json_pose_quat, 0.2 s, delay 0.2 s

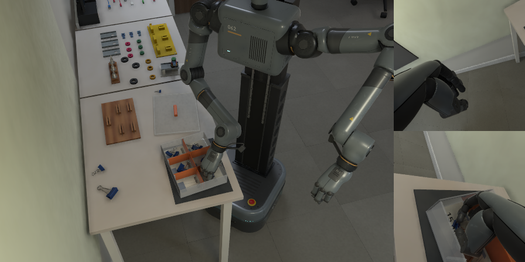R 434 23 15, -6 -11 -99, 100 -6 -6, 2, tips 16 32 108, 25 57 108, 6 44 68, -13 41 60. L 463 470 261, -1 -1 -100, -96 28 1, 15, tips 17 -31 123, 25 -63 125, 6 -63 125, -13 -41 67. Base. Camera 1275 521 1383, -56 -37 -74, -53 85 -3
{"right": {"position": [0.434, 0.023, 0.015], "rotation": [0.019, 0.727, 0.684, -0.061], "gripper": 0.002, "thumb": [0.016, 0.032, 0.108], "index": [0.025, 0.057, 0.108], "middle": [0.006, 0.044, 0.068], "ring": [-0.013, 0.041, 0.060]}, "left": {"position": [0.463, 0.470, 0.261], "rotation": [0.007, 0.600, -0.800, 0.002], "gripper": 0.015, "thumb": [0.017, -0.031, 0.123], "index": [0.025, -0.063, 0.125], "middle": [0.006, -0.063, 0.125], "ring": [-0.013, -0.041, 0.067]}, "base": [0.000, 0.000, 0.000]}

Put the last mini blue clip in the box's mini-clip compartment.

{"right": {"gripper": 0.006, "thumb": [0.016, 0.029, 0.108], "index": [0.025, 0.060, 0.109], "middle": [0.006, 0.044, 0.067]}, "left": {"position": [0.462, 0.470, 0.261]}}
